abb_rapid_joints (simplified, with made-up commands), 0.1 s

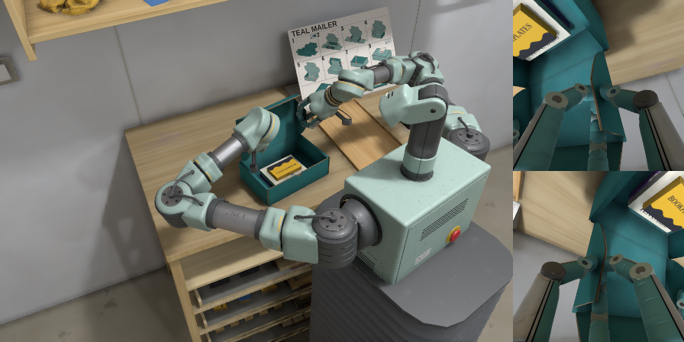R joints 91 37 -76 129 -154 110 143, 513 -98 163, 62 18 -76, -7 98 17, 0, tips 0 -9 146, 6 4 145, -4 5 146. L joints 86 39 -68 128 -155 112 134, 519 110 163, 61 -20 -77, 12 98 -17, 0, tips 0 10 146, 6 -4 145, -5 -4 145. Torso joints 308. Base. Camera -399 680 1061, 61 -40 -68, -58 -81 -5
T_ROB_R: MoveAbsJ [91.4,36.8,-75.7,129.1,-154.3,110.2,142.9], v10, fine, tool0;
T_ROB_R: g_MoveTo 0.0;
T_ROB_R: Set_thumb [0.0,-8.9,146.2];
T_ROB_R: Set_index [6.3,4.2,145.0];
T_ROB_R: Set_middle [-4.3,4.7,145.6];
T_ROB_L: MoveAbsJ [85.6,38.6,-68.4,128.2,-155.2,111.9,133.8], v10, fine, tool0;
T_ROB_L: g_MoveTo 0.0;
T_ROB_L: Set_thumb [0.0,9.9,145.8];
T_ROB_L: Set_index [5.9,-3.7,144.8];
T_ROB_L: Set_middle [-4.5,-3.8,145.1];
Set_torso [307.8];
Set_base [0.0,0.0,0.0];

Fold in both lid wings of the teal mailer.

T_ROB_R: MoveAbsJ [93.2,33.7,-78.0,127.9,-157.0,115.1,146.7], v150, fine, tool0;
T_ROB_R: g_MoveTo 14.5;
T_ROB_R: Set_thumb [0.0,11.6,133.5];
T_ROB_R: Set_index [-13.7,-9.9,128.9];
T_ROB_R: Set_middle [15.4,-9.6,128.5];
T_ROB_L: MoveAbsJ [87.6,35.7,-71.0,127.5,-158.5,116.8,137.9], v150, fine, tool0;
T_ROB_L: g_MoveTo 12.8;
T_ROB_L: Set_thumb [0.0,-8.9,134.6];
T_ROB_L: Set_index [-14.2,8.1,129.8];
T_ROB_L: Set_middle [15.9,8.9,128.9];
Set_base [-0.1,0.3,0.0];
